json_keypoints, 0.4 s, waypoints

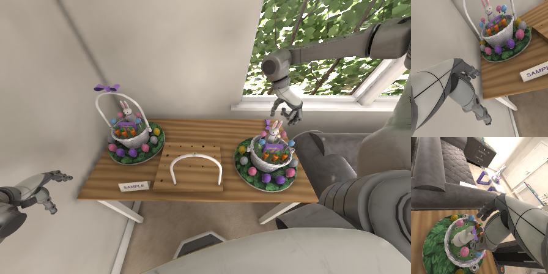R 480 -488 311, 2 0 -100, -85 -53 -2, 63, tips 12 11 134, 25 90 136, 7 90 136, -11 44 71. L 465 441 185, 0 0 -100, -100 0 0, 104, tips 9 10 133, 25 -112 135, 6 -113 135, -11 -113 131. Base. Head -17 49. Camera 128 -23 719, 63 -19 -75, -29 -96 0
{"right": {"points": [476.6, -487.8, 430.5, 514.9, -466.3, 311.4, 444.1, -510.2, 309.8], "thumb": [12.0, 10.7, 134.1], "index": [25.5, 90.2, 136.0], "middle": [7.2, 90.3, 135.7], "ring": [-10.5, 43.7, 71.3]}, "left": {"points": [464.3, 440.7, 304.8, 402.8, 440.9, 184.7, 526.5, 441.1, 185.0], "thumb": [8.8, 9.9, 133.1], "index": [24.9, -112.5, 134.8], "middle": [6.5, -112.6, 135.3], "ring": [-11.4, -113.2, 131.3]}, "base": [0.0, 0.0, 0.000], "head": [-0.298, 0.851]}

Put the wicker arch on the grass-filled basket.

{"right": {"points": [476.1, -487.3, 429.5, 519.4, -462.6, 310.3, 438.1, -513.1, 308.8], "thumb": [11.0, 2.7, 135.1], "index": [25.5, 101.2, 137.0], "middle": [7.2, 97.3, 135.7], "ring": [-11.5, 41.7, 85.3]}, "left": {"points": [464.6, 441.5, 304.8, 402.7, 441.5, 184.8, 526.4, 441.5, 184.7]}, "base": [0.0, 0.1, 0.000], "head": [-0.296, 0.851]}
